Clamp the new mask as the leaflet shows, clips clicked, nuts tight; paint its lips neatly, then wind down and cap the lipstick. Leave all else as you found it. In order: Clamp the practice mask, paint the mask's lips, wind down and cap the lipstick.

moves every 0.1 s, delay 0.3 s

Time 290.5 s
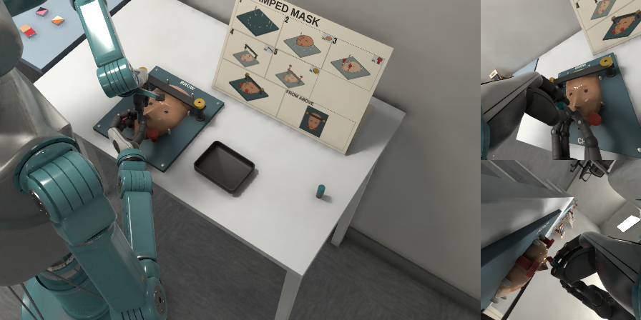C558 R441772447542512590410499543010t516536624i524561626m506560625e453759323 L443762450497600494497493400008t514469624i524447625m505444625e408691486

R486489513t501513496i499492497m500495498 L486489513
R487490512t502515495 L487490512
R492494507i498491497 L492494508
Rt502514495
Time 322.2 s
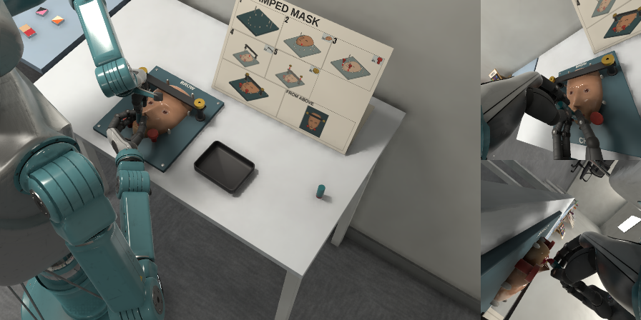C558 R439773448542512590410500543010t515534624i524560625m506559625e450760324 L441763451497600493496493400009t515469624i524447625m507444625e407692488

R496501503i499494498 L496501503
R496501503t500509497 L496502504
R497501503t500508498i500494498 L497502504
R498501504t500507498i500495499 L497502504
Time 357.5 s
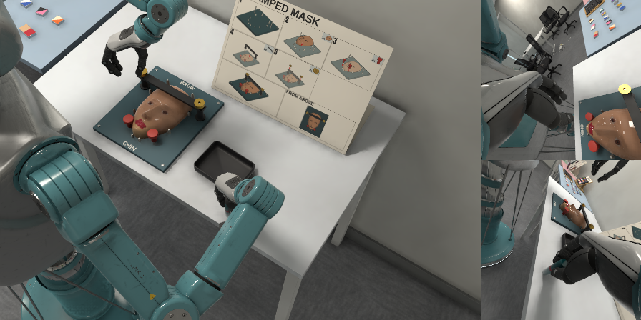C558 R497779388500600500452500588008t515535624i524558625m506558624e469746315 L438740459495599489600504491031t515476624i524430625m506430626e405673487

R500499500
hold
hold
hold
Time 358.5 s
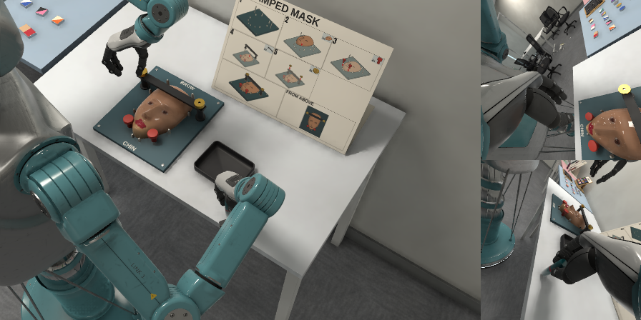C558 R497776388499600500452500588008t515535624i524559625m506559624e470746315 L438740459495599489600504491031t515476624i524430625m506430626e405673487

R500505500
R500506500
R500504500t502519493i498490496m500491496
Rt501507498i499497499m500497499
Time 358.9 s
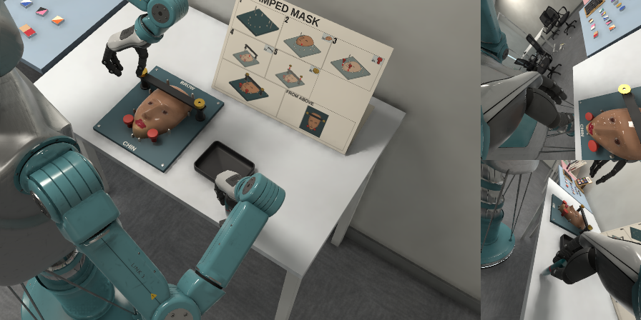C558 R497776388499600500452500588008t515535624i524559625m506559624e470746315 L438740459495599489600504491031t515476624i524430625m506430626e405673487

Rt500499500i500501500m500501500
Rt500499500i500501500
Rt500499500i500502500m500502500
Rt500498500i500502500m500502500
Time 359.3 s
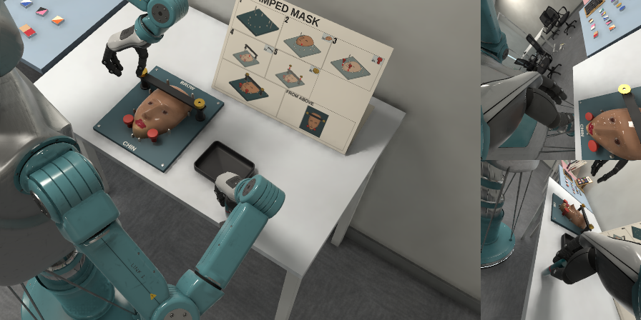C558 R497778388499600500452500588010t515534624i524559625m506559624e469746315 L438740459495599489600504491031t515476624i524430625m506430626e405673487

Rt500495500i500506500m500506500
Rt500489500i500511500m500512501
Rt500491500i500509500m500509501
hold
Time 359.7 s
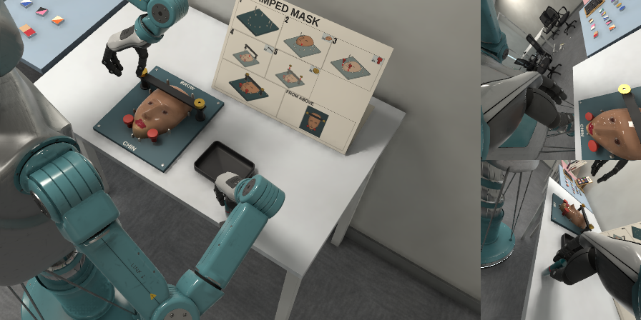C558 R497778388499600500452500588015t515532624i524562626m506562624e469746315 L438740459495599489600504491031t515476624i524430625m506430626e405673487

hold
hold
hold
hold
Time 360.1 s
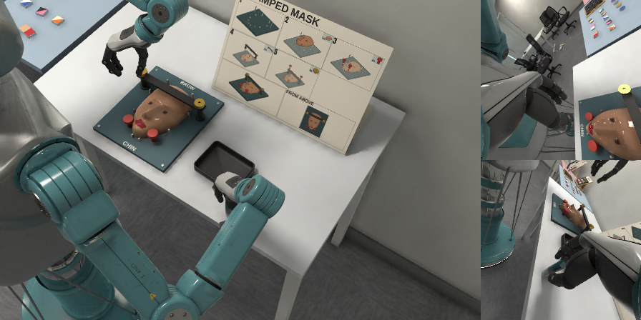C558 R497778388499600500452500588034t515522624i524572626m506571625e469746315 L438740459495599489600504491031t515476624i524430625m506430626e405673487

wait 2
R500490500
R500480500t500497500i500502500m500503500
R498473498t500491500i500508500m500509500
R496470494t500486500i500513500m500514500
R492465488
R489461483
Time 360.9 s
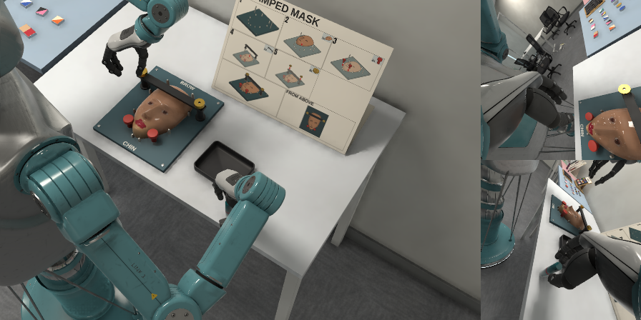C558 R497772388499600500452500588037t515521624i524573626m506573625e472744315 L438740459495599489600504491031t515476624i524430625m506430626e405673487

R489465483
R491473487e505483486
R495485494e504486489
R498495498
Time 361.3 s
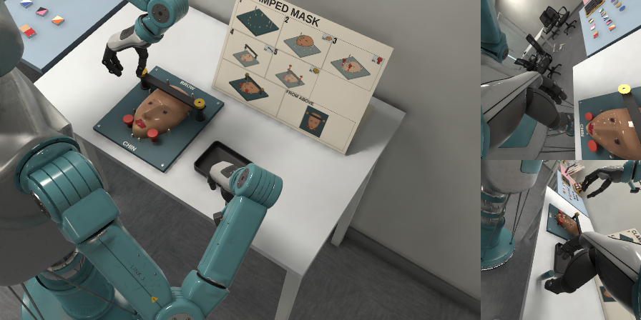C558 R494759383500600500452500588061t515509624i524584626m506585625e473740311 L438740459495599489600504491031t515476624i524430625m506430626e405673487

hold
hold
hold
hold
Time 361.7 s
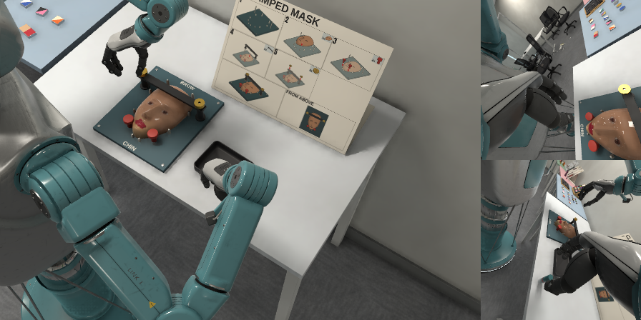C558 R491751380500600500452500588062t515508624i524585626m506586625e474736307 L438740459495599489600504491031t515476624i524430625m506430626e405673487

R501500500
hold
hold
hold
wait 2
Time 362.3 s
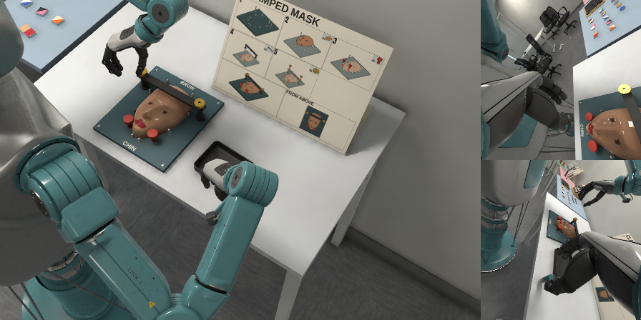C558 R491752380499600500452500588062t515508624i524585626m506586625e474736307 L438740459495599489600504491031t515476624i524430625m506430626e405673487

hold
hold
hold
hold
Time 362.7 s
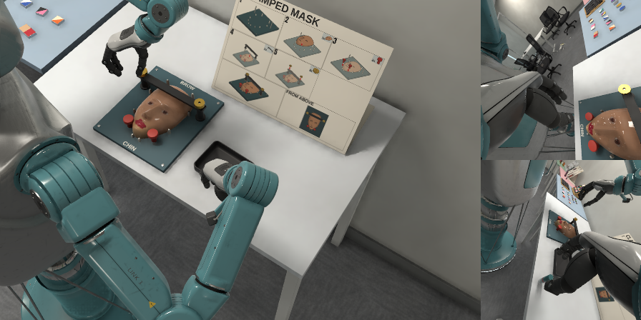C558 R491752380499600500452500588062t515508624i524585626m506586625e474736307 L438740459495599489600504491031t515476624i524430625m506430626e405673487

hold
hold
hold
hold
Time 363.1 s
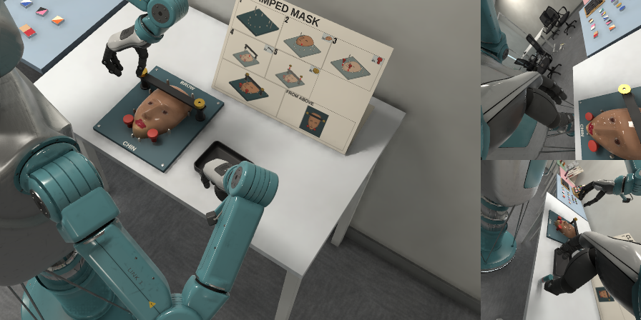C558 R491752380499600500452500588062t515508624i524585626m506586625e474736307 L438740459495599489600504491031t515476624i524430625m506430626e405673487

done
